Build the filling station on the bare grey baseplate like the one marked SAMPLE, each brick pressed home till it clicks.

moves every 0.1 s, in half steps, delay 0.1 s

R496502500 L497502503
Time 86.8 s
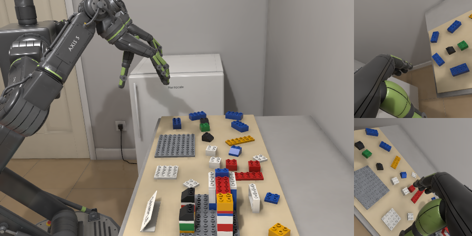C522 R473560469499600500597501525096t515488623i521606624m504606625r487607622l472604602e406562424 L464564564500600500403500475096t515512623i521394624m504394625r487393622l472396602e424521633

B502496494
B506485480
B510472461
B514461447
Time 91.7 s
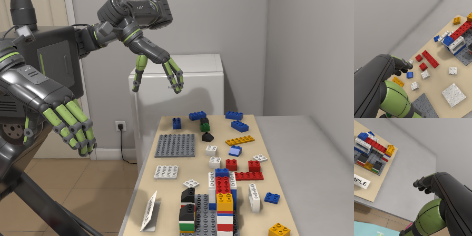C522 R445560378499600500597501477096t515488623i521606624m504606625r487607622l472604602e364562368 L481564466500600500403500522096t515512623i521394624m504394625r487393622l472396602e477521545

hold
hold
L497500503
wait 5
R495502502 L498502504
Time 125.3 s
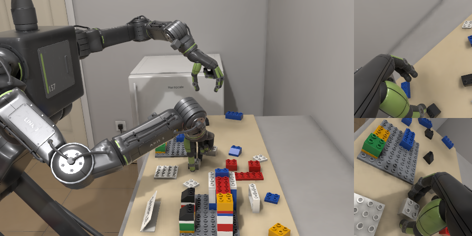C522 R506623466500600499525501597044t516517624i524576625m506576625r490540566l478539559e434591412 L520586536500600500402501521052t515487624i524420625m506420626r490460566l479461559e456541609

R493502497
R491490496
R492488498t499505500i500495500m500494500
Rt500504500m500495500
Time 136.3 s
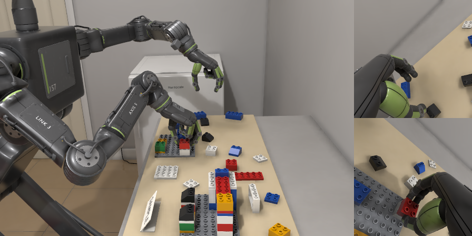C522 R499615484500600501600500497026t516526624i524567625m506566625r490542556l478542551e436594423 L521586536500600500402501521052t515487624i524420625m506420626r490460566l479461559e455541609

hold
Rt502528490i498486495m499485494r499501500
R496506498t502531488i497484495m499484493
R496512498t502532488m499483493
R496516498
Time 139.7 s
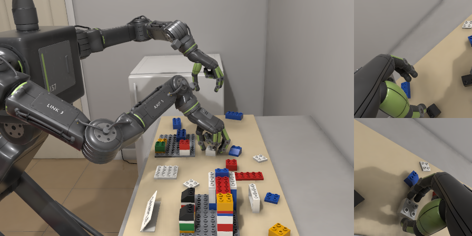C522 R521621484500600500595500470037t515521624i524572625m506573625r490540566l479539559e445586434 L521586536500600500402501521052t515487624i524420625m506420626r490460566l479461559e455541609

R496502500t500503500i500496500m500496500
Rt500504500i500496500m500496500
Ri500496500m500496500
R496500498t500499500i500501500m500496500
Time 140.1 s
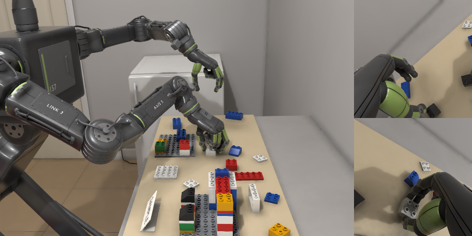C522 R521621484500600500595500469029t515524624i524568625m506568625r490540566l479539559e445586433 L521586536500600500402501521052t515487624i524420625m506420626r490460566l479461559e455541609

Rt500501500i499500500m501500500
Rt500511498i499496499m500497499r500500499l500500499
R496498498t501521495i499490498m500493497r500500497l501500497
R496488498t502526492i499487497m499489496
R494476499r500500497
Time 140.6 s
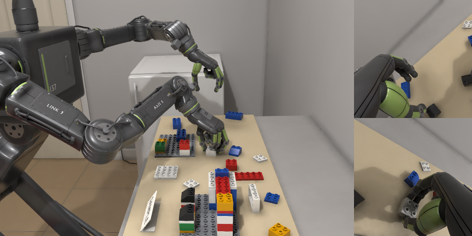C522 R521621484500600500595500470027t515526624i523568625m506568625r490540565l479539558e445586433 L521586536500600500402501521052t515487624i524420625m506420626r490460566l479461559e455541609

R487460499500498500500t503524492i498486496m499487495r500500497l501501498
R478446499500492500500l501500498
R450446499500482500500r500500497l500500498
R424456498500476500500r500500497l500500498
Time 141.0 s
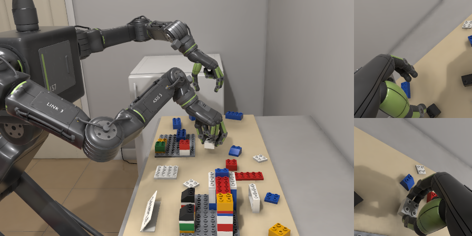C522 R519613484500600500596500472026t515526624i523567625m506567625r490540562l479540555e446583432 L521586536500600500402500521052t515487624i524420625m506420626r490460566l479461559e455541609

R419474500500474500500
R428490500500476500500r500501497l500501498e484508464
R446506502501482503500
R466512502501488503500
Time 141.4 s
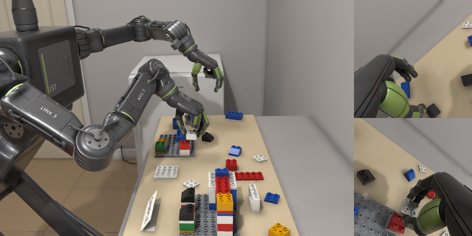C522 R504607484501600500599499489026t515526624i523567625m506567625r490540559l479540553e442586423 L520586536500600500402501521052t515487624i524420625m506420626r490460566l479461559e455541609

R482510501
Rr499501499l500501499
hold
R496500498
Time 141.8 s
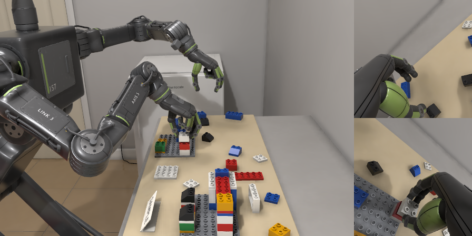C522 R499608484499600501600501495026t515526624i523567625m506567625r490542557l478541551e441587421 L521586536500600500402500521052t515487624i524420625m506420626r490460566l479461559e455541609

Rt502524492r500501499
R496502498501498498500
R497504497504498495500
R495508496
R497508497
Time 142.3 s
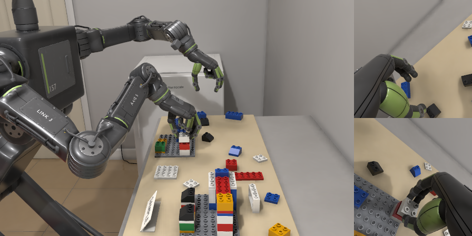C522 R499609484501600502600499496026t515526624i523567625m506567625r490542556l478541551e440588420 L521586536500600500402501521052t515487624i524420625m506420626r490460566l479461559e455541609

R498506499
hold
R496504500
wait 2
R495504502
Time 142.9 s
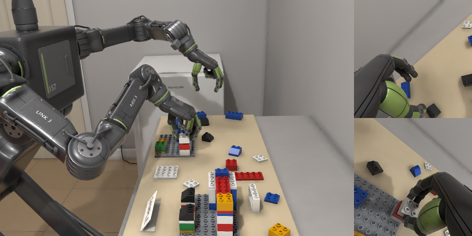C522 R499610484501600502600499495026t515526624i523567625m506567625r490542556l478541551e439588420 L521586536500600500402501521052t515487624i524420625m506420626r490460566l479461559e455541609

R497504503500502500500
hold
R496502500
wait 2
R496508500t504530489i498483495m500485495
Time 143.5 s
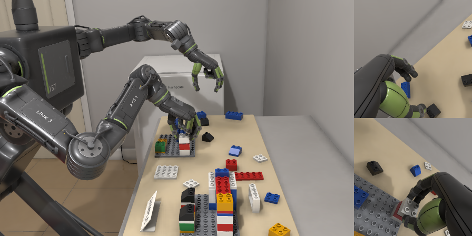C522 R499610484501600502600499495026t515526624i523567625m506567625r490542556l478541551e439588420 L521586536500600500402500521052t515487624i524420625m506420626r490460566l479461559e455541609

R496512500t504532488i498482494m500484494
R496516500
R496520500
R496522500
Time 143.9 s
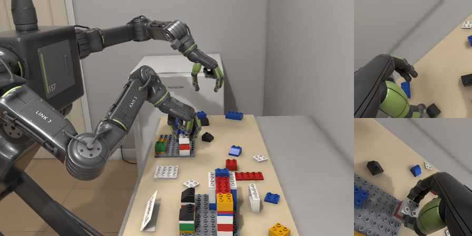C522 R499611484502600502600498495025t515526624i523567625m507567625r490542556l478541551e439589420 L520586536501600500402501521052t515487624i524420625m506420626r490460566l479461559e455541609

R496522500
R496524500
hold
hold
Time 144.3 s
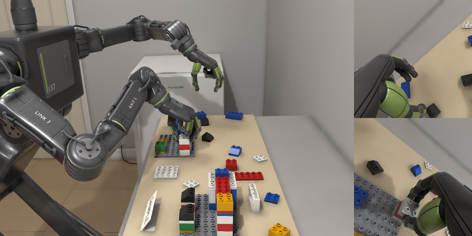C522 R499611484503600503600498494025t515526624i523567625m507567625r490542556l478541551e439589420 L520586536501600500402501521052t515487624i524420625m506420626r490460566l479461559e456541609

R496512500t502517495i499491498m499492497
R496504500t500501500i500500501m500499500
R495502502t500498500i500502500m500502500
R496498500t500496500i500504500m500504500
R496484500t500490500i500510499m500511500r500499502l500499502 L494498499
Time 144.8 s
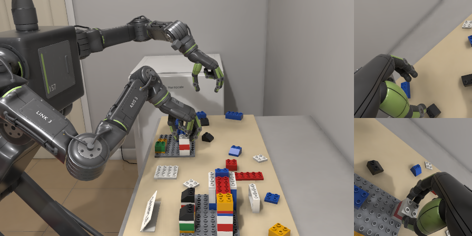C522 R499611484501600502600499494029t515524624i523568626m506568625r490542556l478541551e439589420 L521587536500600500402500521052t515487624i524420625m506420626r490460566l479461559e456541609

R501466494t501487500i500513500m500513500r500497503l501497503
R526458477500502500500t500491500i500509500m500509500r500498506l501498505
R553464456t500497500m500503500r500499504
R572482443497504501500i501500500r500500503e516464485
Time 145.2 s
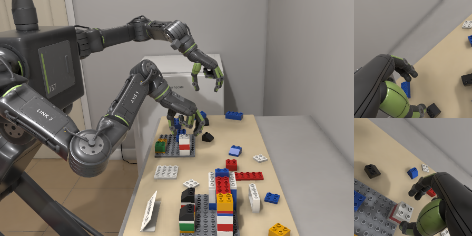C522 R502605483501600502600499494052t515513624i523580625m506580625r490540559l479539554e441586420 L520586536501600500402501521052t515487624i524420625m506420626r490460566l479461559e455541609

R583502435497506501500r500500502l500500502e514468489
R586516434498506499500r500500502e512476497
R580526436498504499500r500500502l500500502
R567536445498504499500r500500502
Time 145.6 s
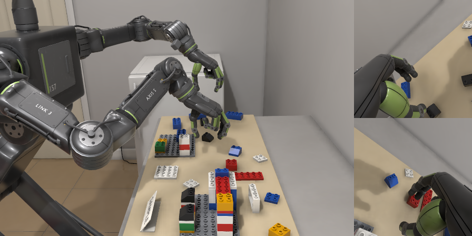C522 R519604470500600501600500490052t515513624i524580625m506580625r490540563l479539557e444580417 L521586536500600500402501521052t515487624i524420625m506420626r490460566l479461559e455541609

R550542459r500500502l501500502
R527540475r500500502
R509534489l500500501
R499522497
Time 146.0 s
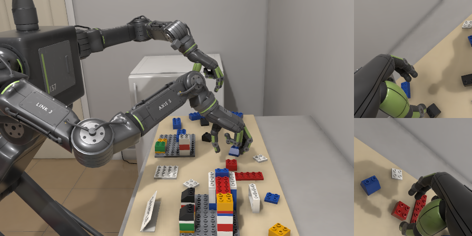C522 R531612460499600500599501489052t515513624i524580625m506580625r490540566l479539559e444579418 L521586536500600500402501521052t515487624i524420625m506420626r490460566l479461559e455541609

R496510500500502500500
hold
hold
R498518499t500505500i500495500m500495500
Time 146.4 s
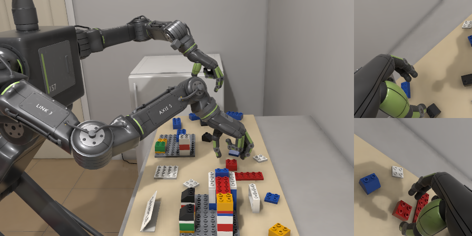C522 R532615460500600500599500488052t515513624i524580625m506580625r490540566l478539560e444580418 L520586536500600500402501521052t515487624i524420625m506420626r490460566l479461559e455541609

R500536500
R498536499t500505500i500495500
R498522499t500504500i500495500m500496500
R496512498t500504500i500495500m500496500
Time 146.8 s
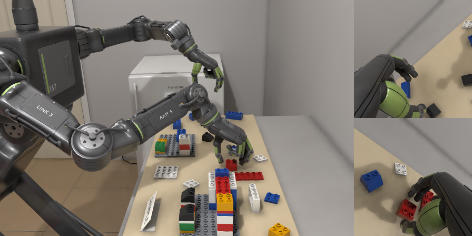C522 R532620460500600500599500488043t515518624i524576625m506575625r490540566l478539560e443582419 L521586536500600500402501521052t515487624i524420625m506420626r490460566l479461559e455541609

Rt500504500i500495500m500496500
Rt500504500i500494500m500496500
Rt500504500i500495500m500496500
Rt500504500i500494500m500496500
